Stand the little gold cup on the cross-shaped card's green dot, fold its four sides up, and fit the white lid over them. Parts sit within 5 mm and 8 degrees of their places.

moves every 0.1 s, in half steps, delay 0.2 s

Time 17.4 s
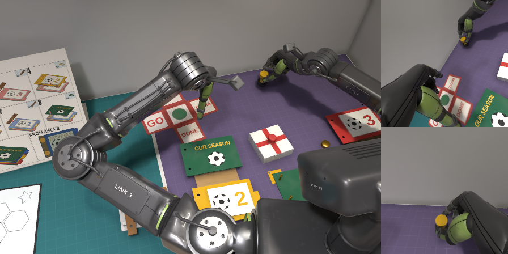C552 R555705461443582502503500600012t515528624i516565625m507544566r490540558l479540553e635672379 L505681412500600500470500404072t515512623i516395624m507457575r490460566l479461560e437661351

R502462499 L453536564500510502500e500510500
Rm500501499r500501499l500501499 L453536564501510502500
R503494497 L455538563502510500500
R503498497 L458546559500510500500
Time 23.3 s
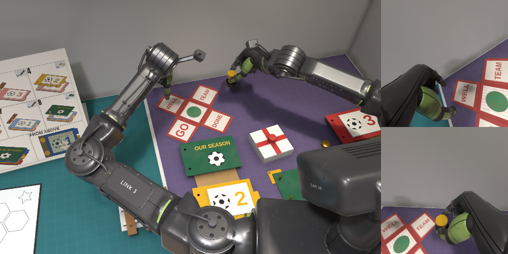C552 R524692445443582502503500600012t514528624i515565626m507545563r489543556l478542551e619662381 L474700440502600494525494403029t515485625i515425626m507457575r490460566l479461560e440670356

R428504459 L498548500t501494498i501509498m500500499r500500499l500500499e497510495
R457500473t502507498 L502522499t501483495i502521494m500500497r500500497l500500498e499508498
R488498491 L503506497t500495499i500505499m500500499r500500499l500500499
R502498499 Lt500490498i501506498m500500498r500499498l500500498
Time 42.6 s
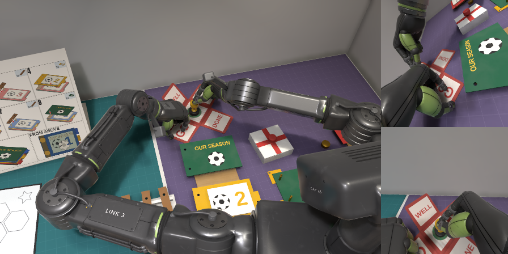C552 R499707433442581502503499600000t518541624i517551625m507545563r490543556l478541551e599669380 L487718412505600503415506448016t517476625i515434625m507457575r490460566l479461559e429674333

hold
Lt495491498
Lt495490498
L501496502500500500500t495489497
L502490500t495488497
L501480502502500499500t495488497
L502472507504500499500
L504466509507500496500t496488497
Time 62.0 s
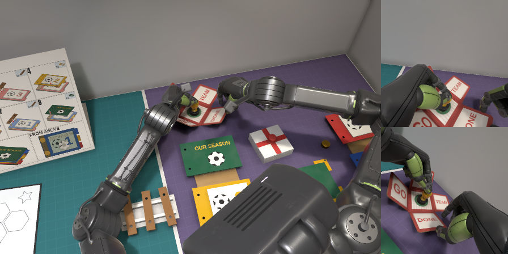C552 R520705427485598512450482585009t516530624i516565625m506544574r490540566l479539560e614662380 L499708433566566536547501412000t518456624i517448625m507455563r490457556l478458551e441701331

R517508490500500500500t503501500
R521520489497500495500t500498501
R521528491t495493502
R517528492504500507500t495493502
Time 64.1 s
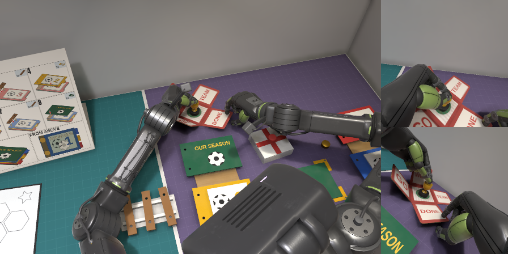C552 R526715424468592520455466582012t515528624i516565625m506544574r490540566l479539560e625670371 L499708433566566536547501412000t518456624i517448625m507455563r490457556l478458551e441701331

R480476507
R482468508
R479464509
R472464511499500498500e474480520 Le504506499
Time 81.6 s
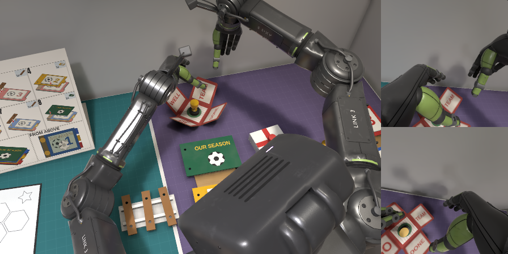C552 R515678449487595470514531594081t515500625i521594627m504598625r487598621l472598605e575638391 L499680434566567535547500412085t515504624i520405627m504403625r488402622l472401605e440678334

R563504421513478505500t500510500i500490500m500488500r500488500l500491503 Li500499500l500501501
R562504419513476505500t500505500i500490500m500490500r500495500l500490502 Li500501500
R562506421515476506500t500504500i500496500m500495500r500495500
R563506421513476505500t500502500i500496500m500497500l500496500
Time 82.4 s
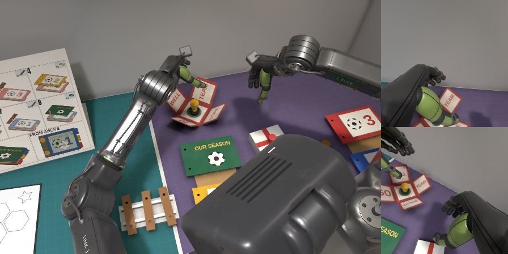C552 R542682417486598487480510597050t515515625i521580626m504579625r487580622l473582609e622646373 L499680434566567535547500412080t515501624i521406625m504405625r488405621l472405607e440678334

R543530443509482504500t500499500
R534546457504490501500t500499500m500501500
R516550477
R504544493
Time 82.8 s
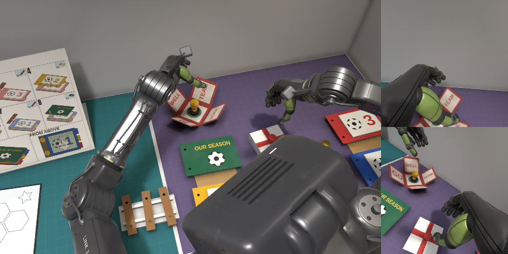C552 R553688404484598494465500594049t515515624i521578626m504578625r487580622l473582609e639650354 L499680434565567535547500412080t515501624i521406625m504405625r488405621l472405607e440678334

R499528498
hold
hold
hold
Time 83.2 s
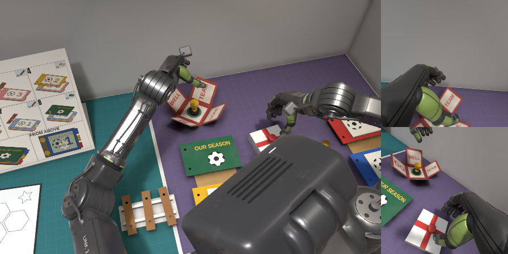C552 R555696403484599494465500594049t515515624i521578626m504579625r487580622l473582609e641651349 L499680434566567535547500412080t515501624i521406625m504405625r488405621l472405607e440678334

hold
hold
R497510495
R496522493
R494534492
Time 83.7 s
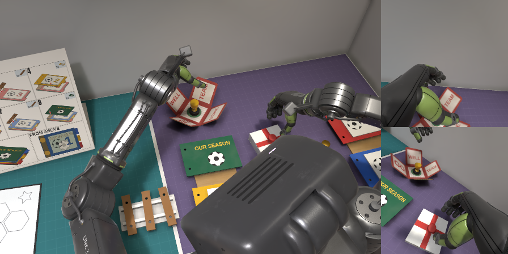C552 R555696403484599494465500594049t515515624i521578626m504579625r487580622l473582609e641651349 L499680434565567535547500412080t515501624i521406625m504405625r488405621l472405607e440678334

R494542492500498500500
R497542495
R499536498
R499526498
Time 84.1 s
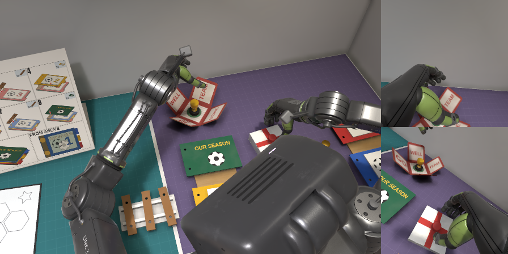C552 R554703401484599494464500593049t515515624i521578626m504579625r487580622l473582609e641651350 L499680434565567535547500412080t515501624i521406625m504405625r488405621l472405607e440678334

R499516498
R500508498
hold
hold
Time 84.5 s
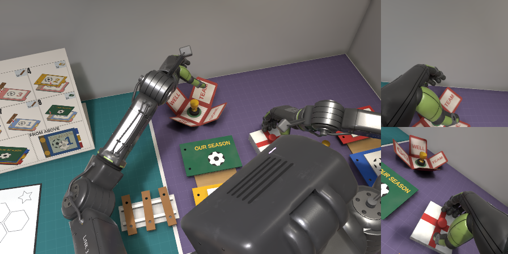C552 R553710401484599494464500593049t515515624i521578626m504579625r487580622l473582609e640652351 L499680434565567535547500412080t515501624i521406625m504405625r488405621l472405607e440678334

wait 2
R499496496
hold
R499496498
hold
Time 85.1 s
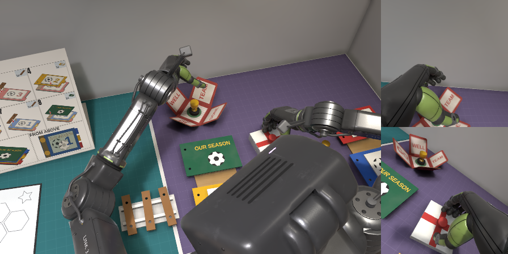C552 R554710401484598494464500593049t515515624i521578626m504579625r487580622l473582609e640652351 L499680434565567535547500412080t515501624i521406625m504405625r488405621l472405607e440678334

hold
Rt500505500i500494500m500495500r500495500l500496500
hold
Rt500505500i500493500m500495500r500495500
Rt500504500i500493500m500495500r500495500l500496500
Rt500504500i500493500m500495500r500495500
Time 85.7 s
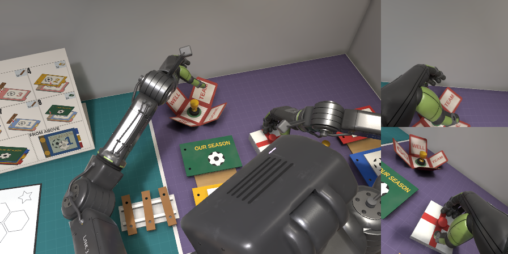C552 R554710401484599494464500593040t515519625i521573626m504575625r487575622l473578609e640652351 L499680434565567535547500412080t515501624i521406625m504405625r488405621l472405607e440678334

Rt500504500i500493500m500495500r500495500l500496500
Rt500504500i500493500m500495500r500495500l500496500
Rt500505500i500493500m500495500r500495500l500496500
Rt500505500i500493500m500495500r500495500l500496500
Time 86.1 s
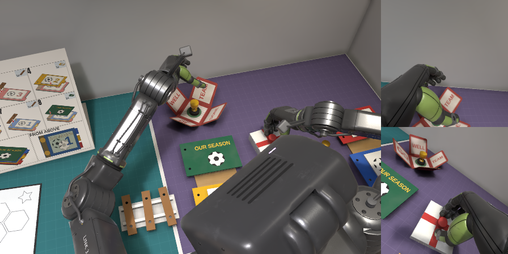C552 R554710401484599494464500593029t515523625i521565626m504569625r487570622l472574609e640652351 L499680434565567535547500412080t515501624i521406625m504405625r488405621l472405607e440678334

Rt500505500i500493499m500495500r500495500l500495500
Rt500500499i500498499m500495500r500495500l500495500
Rm500495500r500495500l500494500
Rt500500499m500495500r500495500l500494500
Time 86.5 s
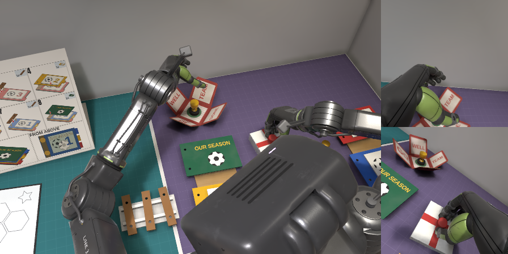C552 R553710401484598494464500593020t515526625i521559626m504562625r487563622l472568610e640652351 L499680434565567535547500412080t515501624i521406625m504405625r488405621l472405607e440678334

Rt500501500m500495500r500495500l500494500
Rt500501500m500499499r500494500l500493500
Rt501509499i500495499m500499499l500493500
Rt501517496i500492497m500497498
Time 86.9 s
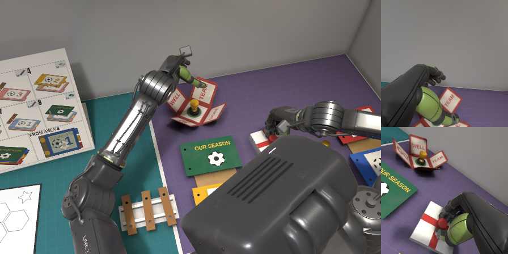C552 R554710401484599494464500593019t515524624i521559626m504558626r487557622l472561610e640652351 L499680434565567535547500412080t515501624i521406625m504405625r488405621l472405607e440678334

Rt502521494i499489496m501495498
Rt501513496i499492497m501496498
Rt501512497
hold
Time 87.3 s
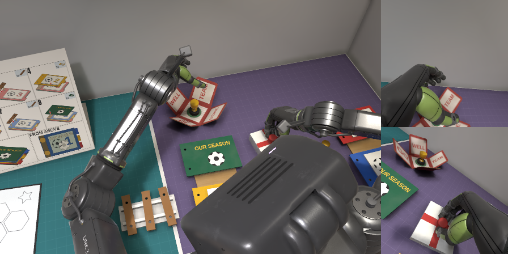C552 R554710401484599494464500593016t515528624i521558625m504558625r487554622l472555610e640652351 L499680434565567535547500412080t515501624i521406625m504405625r488405621l472405607e440678334

hold
R499474498 L483506494500502500500
R499448498 L464516489500506502500
R495424503 L442524483498508501500
R490414508500502500500 L431530478497512503500
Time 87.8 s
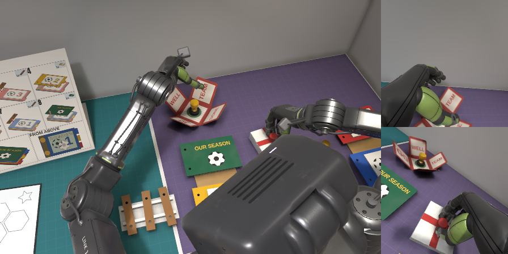C552 R554707401484598494464500593016t515527624i521558625m504558625r487554622l472555610e641652350 L497681433566567534546500411080t515501624i521406625m504405625r488405621l472405607e439678334

R484430521497508505500 L427534477499512504500
R481454532491516512500 L429534480499512504500
R480474536486522515500 L433542481497512503500
R480484538485524517500 L440550483498512501500
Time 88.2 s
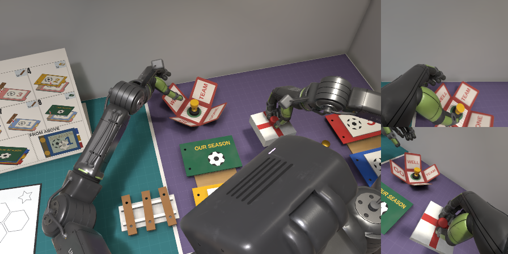C552 R551691405481598493468501595016t515527624i521558625m504558625r487554622l472555610e639651353 L482688429566569528539500408081t515501624i521406625m504405625r488405621l472405607e431681327

R477488542485524517500e480492530 L458560487500508502500e487512484
R476490545485526517500e475490533 L477564492e494524482
R475490547485526517500 L491556496
R474490547485526519500 L497546495
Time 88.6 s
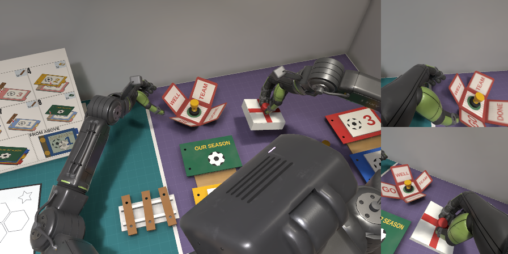C552 R546688414467593486485510598016t515527624i521558625m504558625r487554622l472555610e635650360 L471700427567571522532500405081t515501624i521406625m504405625r488405621l472405607e425685321

R474490547485526519500 L500518498
R474492547485526517500 L500506498
R472492546485526517500
R472492546485526517500
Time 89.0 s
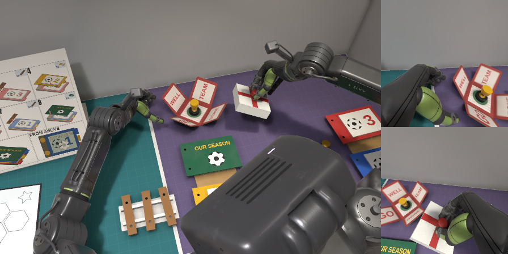C552 R540686425451586483503521598016t515527624i521558625m504558625r487554622l472555610e629649367 L471709426567571523532500405081t515501624i521406625m504405625r488405621l472405607e425689319

R474490545485526517500
R475492541485526517500
R479496534487524517500
R482502529488524515500
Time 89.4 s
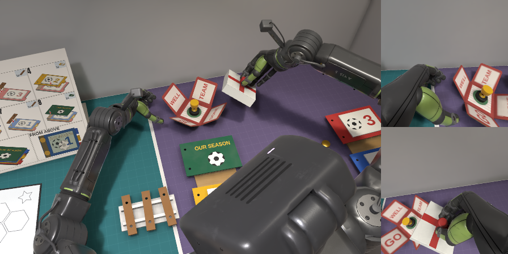C552 R533685436437576484518534592016t515527624i521558625m504558625r487554622l472555610e622649374 L470709426567571523532500405081t515501624i521406625m504405625r488405621l472405607e426689319

R482520530491518512500
R482540530494510507500
R487548519
R495544505
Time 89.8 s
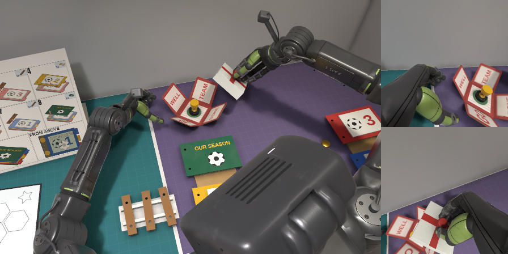C552 R529688444428568488527544585016t515527624i521558625m504558625r487554622l472555610e617650377 L471709426567571523532500405081t515501624i521406625m504405625r488405621l472405607e426689319

R501526496
hold
hold
hold
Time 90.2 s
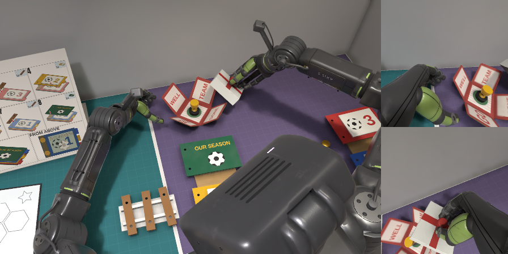C552 R528696445427568488528545585016t515527624i521558625m504558625r487554622l472555610e615653379 L471709426567571523532500405081t515501624i521406625m504405625r488405621l472405607e425689319

R495496497498502500500 L507498498
R493496496496504499500 L515498498500502498500
R487500495 L522504502
R482504491 L526508505500502500500
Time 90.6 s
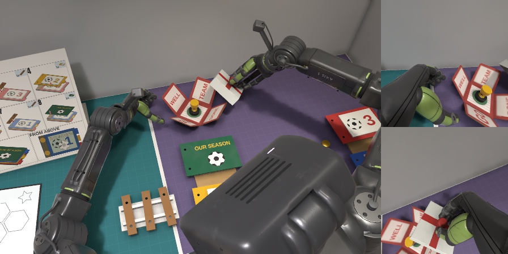C552 R527696445427568488529546584016t515527624i521558625m504558625r487554622l472555610e615653379 L472709426567571522532500405081t515501624i521406625m504405625r488405621l472405607e426689319

R480504491e490492508 L527506507
R480500491e488492507 L525500506
R478494490 L523496506500500498500
R476490490 L519494505501500496500
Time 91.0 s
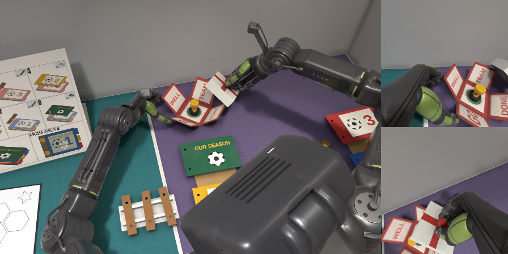C552 R524697444427568488530546584016t515527624i521558625m504558625r487554622l472555610e613652380 L477710428568571521531500405081t515501624i521406625m504405625r488405621l472405607e429690321

R474484489 L519490505503500495500
R470484486 L522488504504500493500
R467484485 L524490504502500492500
R469486486500500498500 L522492504502500492500
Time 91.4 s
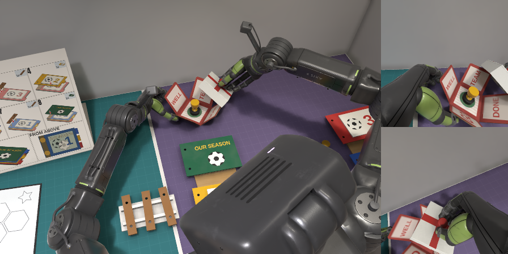C552 R518695442428568488530546584016t515527624i521558625m504558625r487554622l472555610e610651382 L482709429570568522531500405081t515501624i521406625m504405625r488405621l472405607e432690323

R480490491 L514494502
hold
hold
hold
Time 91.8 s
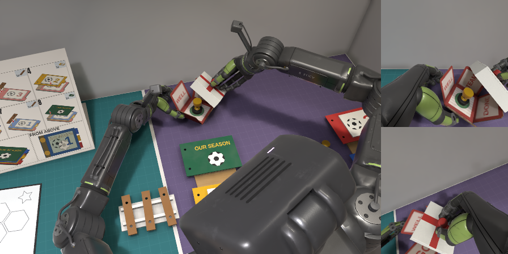C552 R513693440428569488530546584016t515527624i521558625m504558625r487554622l472555610e607650384 L486708430573565523531499405081t515501624i521406625m504405625r488405621l472405607e434691324

R491490487502504499500 L513496505503502495500
R481484479503506497500 L526496511504504491500
R478486482503502495500 L529496507504504493500
R479490486501500494500 L521496505504500493500
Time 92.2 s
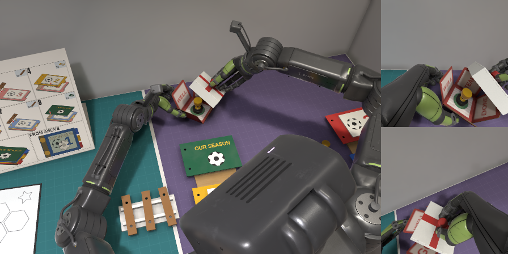C552 R512692439429569490532545583016t515527624i521558625m504558625r487554622l472555610e606650384 L488708432574563523529500404081t515501624i521406625m504405625r488405621l472405607e435691324

R480492491501500494500t502513496m500497499 L518498503502500492500
R480492491501500494500 L514500502501500494500
R485494494501500494500 L510500501
R487496495503500495500 L508498500500500498500
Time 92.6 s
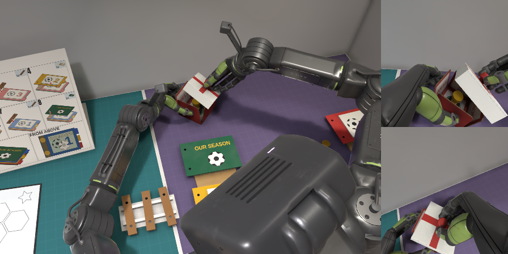C552 R508690437432572492534542584016t515527624i521558625m504559625r487553622l472555610e603649386 L493707433578558523528500404081t515501624i521405625m504405625r488405621l472405607e439692326

R484498492505500487500 L505498497
R478498490506500475500
R475500492510500468500t502513497m500496499
R474502489511500466500 L499500498
